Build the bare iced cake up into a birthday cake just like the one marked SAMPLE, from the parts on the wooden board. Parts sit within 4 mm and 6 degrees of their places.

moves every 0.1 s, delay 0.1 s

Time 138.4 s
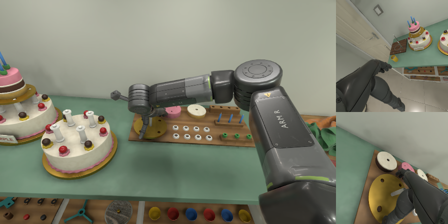C536 R490615378500600500536500593096t515468611i521625611m504624613r487624610l472616593e554541337 L366530257501600500557500418096t515512623i521394624m504394625r487393622l472396602e382527173 E465530

Rt500501501i500496504m500496504r500495504l500495504
Rt500498498i500495504m500495504r500494504l500495504
Rt500500499i500498501m500499500r500495503l500501499
Rt500505503i500498500
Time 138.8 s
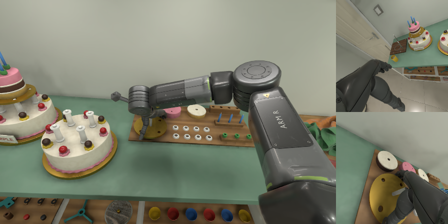C536 R490615378500600500536500593096t515468611i521620615m504619618r488618615l472610598e554541337 L366530257501600500557500418096t515512623i521394624m504394625r487393622l472396602e382527173 E465530

Rt500511506i500498500m500499499
Rt500507504i500499500
R501496499i500498501
R501484500t499504502i500496502m500497501r500498501
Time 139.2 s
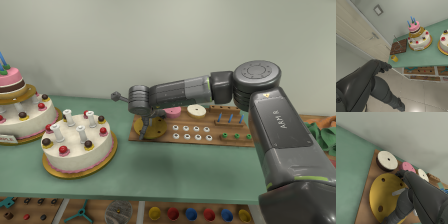C536 R490615378500600500536500593096t516473615i521621614m504621616r487617615l472610598e554541337 L366530257501600500557500418096t515512623i521394624m504394625r487393622l472396602e382527173 E465530

R500467499i500495503m500495502r500497501
R498448498t497503501i500494503
R491439494e496473493
R474442486e480472493
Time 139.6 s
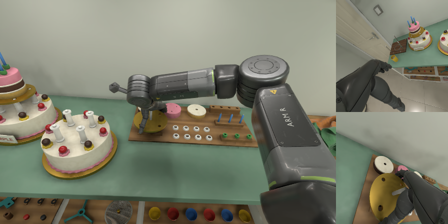C536 R489600378500600501536500593096t516474615i521622614m504621616r487618615l472610598e556533335 L366530257501600500557500418096t515512623i521394624m504394625r487393622l472396602e382527173 E465530

R457452477e461474493
R446464470
R441470468
R440473467t498502501i499494503m501494502r501496502
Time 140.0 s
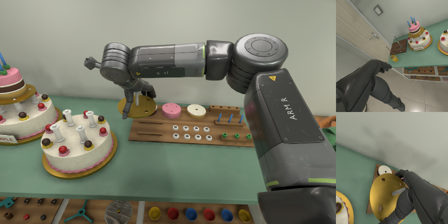C536 R472583369500600500536500593096t516474615i521622614m504621616r487618615l472610598e538525332 L366530257501600500557500418096t515512623i521394624m504394625r487393622l472396602e382527173 E465530

R441474468
R442474468
R443480469
R448498471
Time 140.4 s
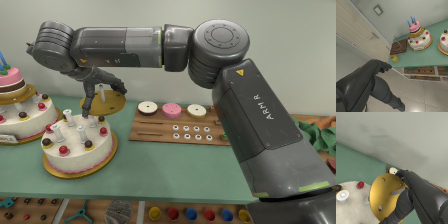C536 R448573356500600500536499593096t516474615i521621614m504621616r488617616l472610598e515522324 L366530257501600500557500418096t515512623i521394624m504394625r487393622l472396602e382527173 E465530

R458517476t497501500r501495502
R476525487
R491523495
R500513500500500501500
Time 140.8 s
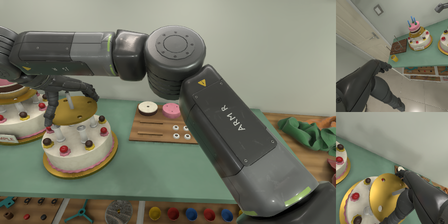C536 R433579348501600500536499593096t515474615i521621614m504621617r488617616l472611598e504527319 L367530257501600500557500418096t515512623i521394624m504394625r487393622l472396602e383527173 E465530

hold
hold
hold
hold
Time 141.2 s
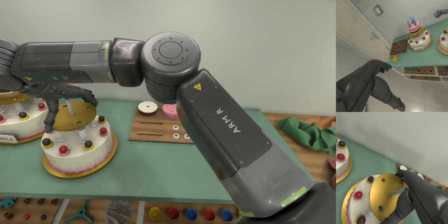C536 R433581348500600500536500593096t515474615i521621614m504621617r488617616l472611598e503528319 L367530257500600500557500418096t515512623i521394624m504394625r487393622l472396602e382527173 E465530

hold
Rt499501500i500495503r500495502
hold
hold
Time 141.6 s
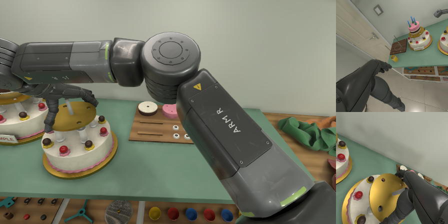C536 R433581348500600500536500593096t516473614i521621615m504620617r487616616l472611598e503528319 L367530257501600500557500418096t515512623i521394624m504394625r487393622l472396602e382527173 E465530

R503498500
hold
hold
hold
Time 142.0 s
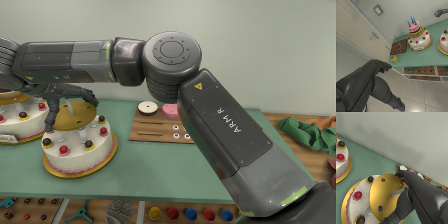C536 R433581348500600500536500593096t516473614i521621615m504620617r487616616l472611597e504528320 L367530257501600500557500418096t515512623i521394624m504394625r487393622l472396602e382527173 E465530

R501499499
R501500499500500501500
R501502499
R502503499500500501500
R502504499
R502503500
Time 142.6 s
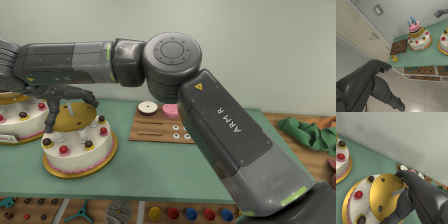C536 R433582348499600500536500593096t516473614i521621615m504620617r487616616l472611597e504528320 L367530257501600500557500418096t515512623i521394624m504394625r487393622l472396602e382527173 E465530

R501503500
R501503500
R501503499t497502501i500496502m500494502r501495502
hold
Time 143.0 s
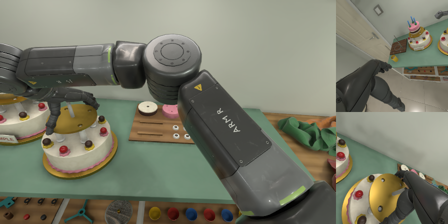C536 R433584348499600500536500593096t516473614i521621615m504620617r487616616l472612597e504529320 L367530257501600500557500418096t515512623i521394624m504394625r487393622l472396602e382527173 E465530

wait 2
Rt498501500i500497501m500496501r501497501
Rt499500500i500499500m500499500r500499500l500501500
Rt500499499i500501499m500501499r500501500
R501499500t500498499i500502499m500501499r500501499l500501499
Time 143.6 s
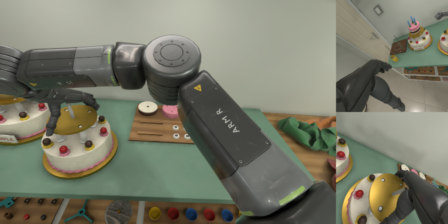C536 R433585348499600500536500593096t516473614i522622614m504621616r488618616l472612597e504529321 L367530257501600500557500418096t515512623i521394624m504394625r487393622l472396602e382527173 E465530

Rt500497498i500502498m500502498r500502499l500502498
Rt499496498i500502498m500502498r500502498l500503498
Rt500495495i500505496m500506495r500507494l500506494
Rr500509492l499508492
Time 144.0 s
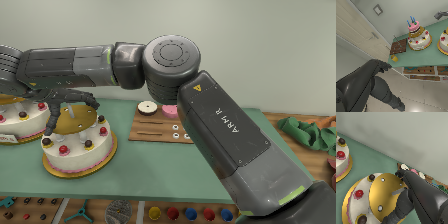C536 R433585348499600500536500593096t515468611i522625611m504625613r488621613l472616593e504529320 L367530257501600500557500418096t515512623i521394624m504394625r487393622l472396602e382527173 E465530

Rt500497497r500508493l498509490
Ri499501499l499505494
R502495500
R502483500l500500501
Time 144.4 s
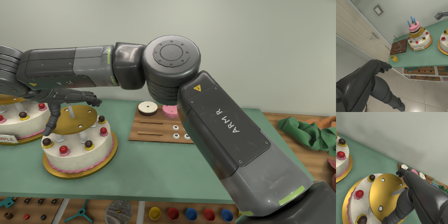C536 R433584348499600500536500593096t515465608i521628609m504628610r487629606l470623585e504529320 L367530257501600500557500418096t515512623i521394624m504394625r487393622l472396602e382527173 E465530

R508473503t500505504i500495504m500496503r500497503l501499502
R525476510500498500500t500511508i500489508m500490508r500491508l502494507
R545487520500496500500t500513508i500487509m500488509r500488509l502491510
R560501527500495500500t500509506i500488509m500488509r500487509l501489510
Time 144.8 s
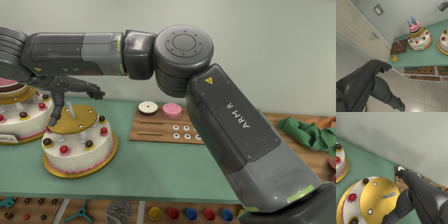C536 R442576352499600501533500594096t515475615i521618616m504619618r488621613l471618591e514524324 L367530257501600500557500418096t515512623i521394624m504394625r487393622l472396602e383527173 E465530

R566510530500494500500i500490507m500489507r500488508l500489509e566497523
R568514531500493500500i500495503m500494503r500495503l500495504
R566513530500493500500t500502502i500496502m500496502r500496502l500498501
R567513530500493499500t500505503
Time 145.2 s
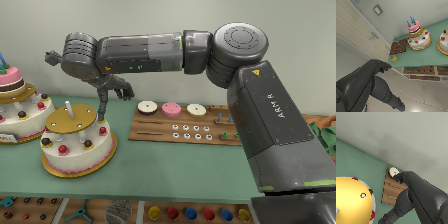C537 R467581364499600501525500597096t515480619i521609623m504609624r488611619l472607601e541524332 L367530257501600500557500418096t515512623i521394624m504394625r487393622l472396602e382527173 E465530

R568514530500493499500t500502501i500497501
R567515530499493500500t500498498i500499500
R567515531499493500500t500503501
R567514531500492500500e561519489
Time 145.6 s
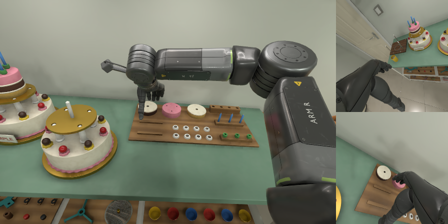C537 R493587376499600500515501599096t515482620i521607623m504608625r488609620l472606600e567531332 L366530257501600500557500418096t515512623i521394624m504394625r487393622l472396602e382527173 E465530

R567514530501492499500t500504502
R566514530501493500500
R567515530500494500500
R567515531500495500500
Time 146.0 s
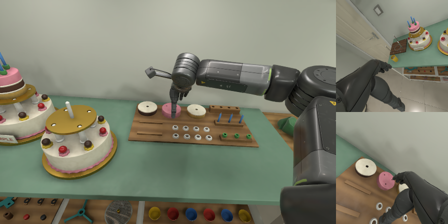C536 R520594389499600500504500600096t515486622i521608623m504608625r488609620l472607600e589541326 L366530257501600500557500418096t515512623i521394624m504394625r487393622l472396602e382527173 E465530

R563515532500495499500
R553518536e516512490
R540521538501498500500e502505499
R521519534
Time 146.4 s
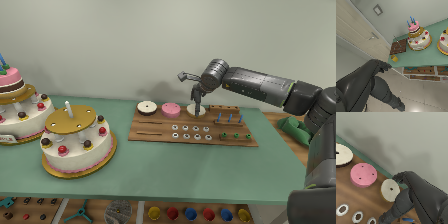C536 R541601403500600499499501600096t515486622i521608623m504608625r488609620l472607600e596546321 L366530257500600500557500418096t515512623i521394624m504394625r487393622l472396602e381527173 E465530

R507514524
R499506512
hold
hold
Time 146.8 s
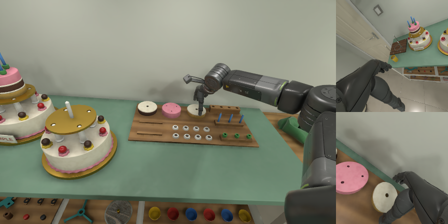C537 R543605409500600500499500600096t515486622i521608623m504608625r488609620l472607600e593546324 L366530257500600500557500418096t515512623i521394624m504394625r487393622l472396602e382527173 E465530

R500498499
hold
hold
hold
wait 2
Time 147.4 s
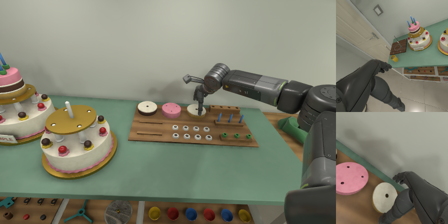C537 R543605410500600500499500600096t515486622i521608623m504608625r488609620l472607600e593546324 L366530257500600500557500418096t515512623i521394624m504394625r487393622l472396602e381527173 E465530

R499499498
hold
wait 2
R499505499
R497512499t500502501i500498501m500497501r500498501l500498502
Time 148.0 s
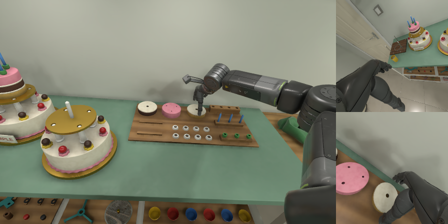C537 R542605409500600500499500600096t515486622i521608623m504608625r488609620l472607600e593546324 L366530257500600500557500418096t515512623i521394624m504394625r487393622l472396602e381527173 E465530

R498516499i500499500m500498500r500497501l500497502
R499513499t500507502i500496501m500497500r500494501l500495503
R500508499t500503501i500497501m500496500r500497501l500498501
Rm500494500r500494500
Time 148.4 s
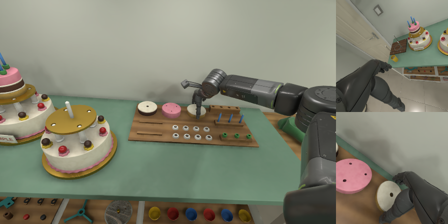C537 R542611409500600500499500600096t515490623i521605624m504605625r488604621l472603603e592548325 L366530257500600500557500418096t515512623i521394624m504394625r487393622l472396602e382527173 E465530

Rt500502501i500500501m500494501r500495500
Rt500508501i500495501m500494500r500495500
Ri500492501m500495500r500495500
Rm500495500r500495500
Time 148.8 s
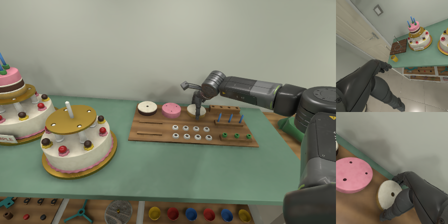C537 R542612409500600500499500600089t515495625i521601625m504598625r488598622l472603603e592548325 L366530257500600500557500418096t515512623i521394624m504394625r487393622l472396602e381527173 E465530

Rt500498500i500495500m500500501r500495500l500504498
Rt500504501i500499500m500499500
Rt500513502i500497501m500498500l500502499
Rt500521501i500494501m500495499l500498501
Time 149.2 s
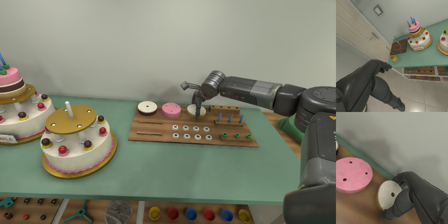C537 R542612409500600500499500600086t515496625i521596625m504597625r488593622l472607601e592548325 L366530257500600500557500418096t515512623i521394624m504394625r487393622l472396602e381527173 E465530

Ri500491501m500494500
Ri500490501m500493500r500497500
Rt500514500m500492500l500502499
R500492499r500496500
R500480499t500514501l500501500
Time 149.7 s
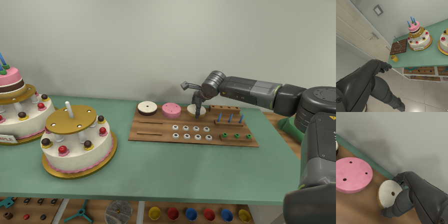C537 R542612409500600500499500600080t515501625i521595625m504596625r488591621l472606601e592548325 L366530257500600500557500418096t515512623i521394624m504394625r487393622l472396602e381527173 E465530

R493467495500499500500m500494500r500499500l500498501
R481459487500498500500
R465460479500497500500t500517500i500491501m500493500r500497500l501500500
R452466472500495499500l500502499e487483505
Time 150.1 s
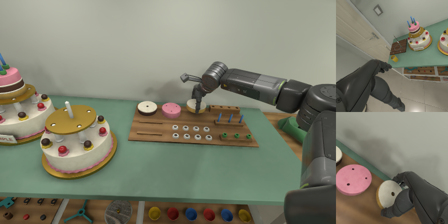C537 R537599407499600500498500600079t516501625i521595626m504595625r488591621l472604602e592544324 L366530257500600500557500418096t515512623i521394624m504394625r487393622l472396602e381527173 E465530

R445473468500493499500e483483507
R442475466500492500500l500499501e479481508
R442476466499492500500
R443475466499491500500
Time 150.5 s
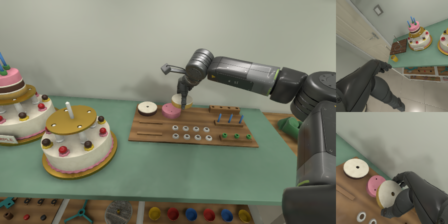C536 R515589395500600501488499599079t516501625i521595626m504595625r487590621l472605602e584537327 L366530257500600500557500418096t515512623i521394624m504394625r487393622l472396602e381527173 E465530

R444476467500490500500
R443476467500490501500
R442476466500490500500e464479506
R443476466500490500500e462478504
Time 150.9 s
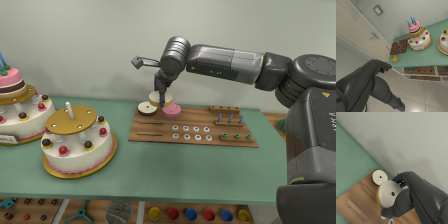C536 R492580382500600500476500597079t516501625i521595626m504595625r487590621l472605602e571530331 L366530257500600500557500418096t515512623i521394624m504394625r487393622l472396602e382527173 E465530

R443475466500490500500e460479502
R444476467500490500500e458482501
R443475467500490500500e456483499
R443475467500490501500e455483496
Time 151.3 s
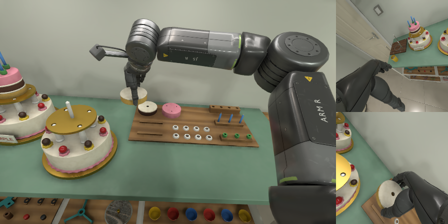C536 R469571368501600500462500593079t516501625i521595626m504595625r487590621l472605602e555522331 L366530257501600500557500418096t515512623i521394624m504394625r487393622l472396602e382527173 E465530

R444477467499491501500
R445476467500492501500
R445477467500493500500
R448481469500495500500
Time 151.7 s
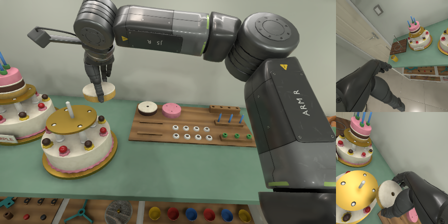C536 R447561355500600500451500587079t516501625i521595626m504595625r487590621l472605602e536517327 L366530257501600500557500418096t515512623i521394624m504394625r487393622l472396602e382527173 E465530

R460492476500496501500
R479507487
R495514497
R502509500
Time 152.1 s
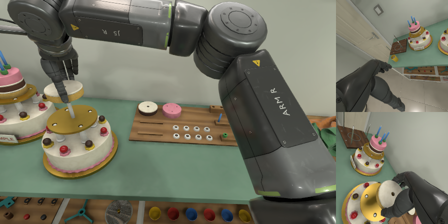C536 R433561347500600500447500585079t516501625i521595626m504595625r487590621l472605602e526517326 L367530257501600500557500418096t515512623i521394624m504394625r487393622l472396602e382527173 E465530

hold
hold
R501499499
hold
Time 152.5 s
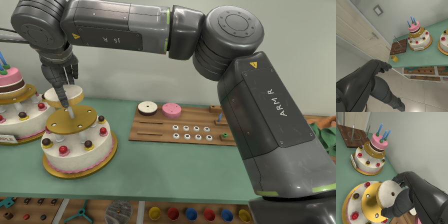C536 R433562347500600500448500585079t516501625i521595626m504595625r487590621l472605602e526517325 L367530257501600500557500418096t515512623i521394624m504394625r487393622l472396602e382527173 E465530

hold
hold
Rt499516500
R502498500
R503498501
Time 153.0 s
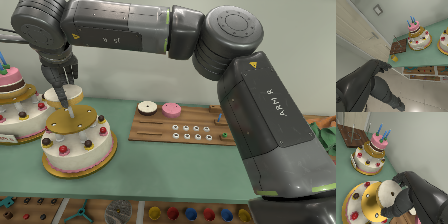C536 R433562347500600500448500585079t515501625i521595626m504595625r487590621l472605602e526517325 L367530257501600500557500418096t515512623i521394624m504394625r487393622l472396602e382527173 E465530

hold
R503499500
hold
hold
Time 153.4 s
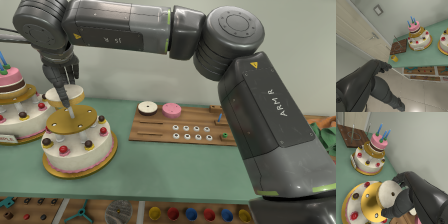C536 R433562348500600500447500585079t515501625i521594626m504595625r487590621l472605602e527517326 L367530257501600500557500418096t515512623i521394624m504394625r487393622l472396602e382527173 E465530

hold
R501500499
R501502498
R501504498501500500500
R502504499
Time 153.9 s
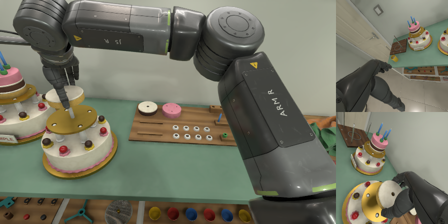C536 R433563347500600501447500585079t515501625i521594626m504595625r487590621l472605602e526518326 L367530257501600500557500418096t515512623i521394624m504394625r487393622l472396602e382527173 E465530

R502504500
R502504500
R501505499
R501504499
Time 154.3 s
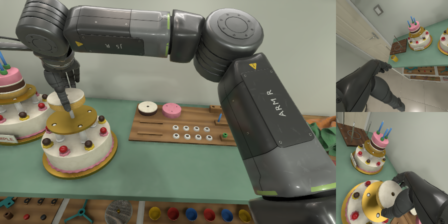C536 R433566347500600501448499585079t515501625i521594626m504595625r487590621l472605602e527518326 L367530257501600500557500418096t515512623i521394624m504394625r487393622l472396602e382527173 E465530

R501504500
R502504500
R502505500
R502505500
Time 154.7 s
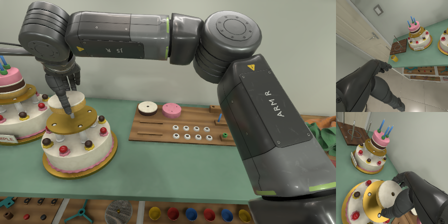C536 R433568347500600501448499585079t515501625i521594626m504595625r487590621l472605602e527519327 L367530257501600500557500418096t515512623i521394624m504394625r487393622l472396602e382527173 E465530

R501505500
R501504500
R501504499e499499499
R502505499
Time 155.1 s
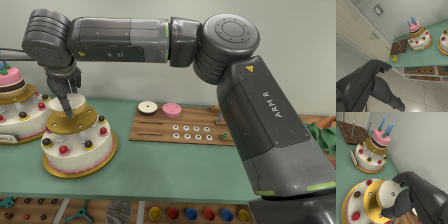C536 R433570347500600501448499585079t515501625i521594626m504595625r487590621l472605602e526520327 L367530257501600500557500418096t515512623i521394624m504394625r487393622l472396602e382527173 E465530

R502505499
R502504500
R501504500
R501505500
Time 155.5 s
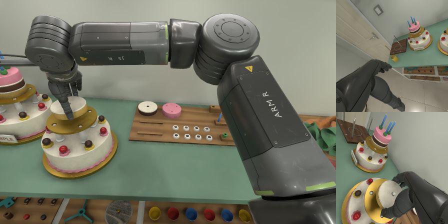C536 R433572347500600501448499585079t515501625i521594626m504595625r487590621l472605602e526520327 L367530257501600500557500418096t515512623i521394624m504394625r487393622l472396602e382527173 E465530

R501505500
R502505500
R502505500
R502505500
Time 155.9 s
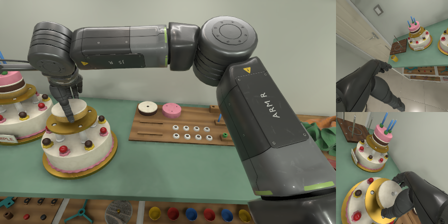C536 R433575347500600501448499585079t515501625i521594626m504595625r487590621l472605602e526521328 L367530257501600500557500418096t515512623i521394624m504394625r487393622l472396602e382527173 E465530

R501505499
R501504499t501516501i499491501r501497500
R501504499
R501503500t500513501i499493501m500495501r501498500
